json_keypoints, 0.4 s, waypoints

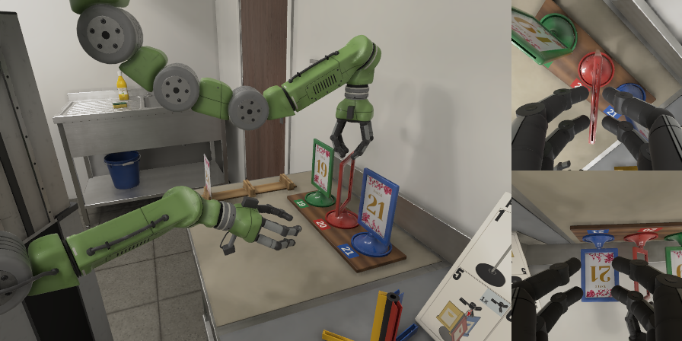R 474 164 120, 79 46 -41, -50 86 0, 33, tips 18 -24 146, 18 25 147, -18 24 147, -18 -24 146. L 615 408 232, 0 0 -100, 95 -31 0, 14, tips 18 13 147, 18 -17 147, -18 -15 146, -18 14 146. Base. Camera 541 -463 541, -20 90 -40, 98 21 -2
{"right": {"points": [379.6, 109.4, 169.3, 487.3, 141.8, 120.0, 460.8, 187.2, 120.0], "thumb": [18.4, -24.1, 146.5], "index": [18.4, 24.5, 146.7], "middle": [-18.4, 24.1, 146.6], "ring": [-18.4, -24.2, 146.2]}, "left": {"points": [614.9, 408.2, 352.2, 630.7, 402.9, 232.2, 598.6, 413.5, 232.3], "thumb": [18.4, 13.3, 146.8], "index": [18.4, -16.6, 146.8], "middle": [-18.4, -15.1, 146.5], "ring": [-18.4, 14.2, 146.5]}, "base": [0.0, 0.0, 0.000]}

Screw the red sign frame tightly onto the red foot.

{"right": {"points": [378.9, 109.3, 169.5, 486.6, 141.7, 120.2, 460.2, 186.9, 120.2], "thumb": [18.4, -24.1, 146.0], "index": [18.4, 24.0, 146.6], "middle": [-18.4, 24.2, 146.6], "ring": [-18.4, -23.6, 146.6]}, "left": {"points": [613.9, 408.4, 364.0, 636.1, 419.4, 243.9, 590.9, 396.0, 244.2], "thumb": [18.4, 23.6, 146.5], "index": [18.4, -23.6, 146.8], "middle": [-18.4, -23.5, 146.4], "ring": [-18.4, 23.0, 146.3]}, "base": [0.1, 0.0, 0.000]}
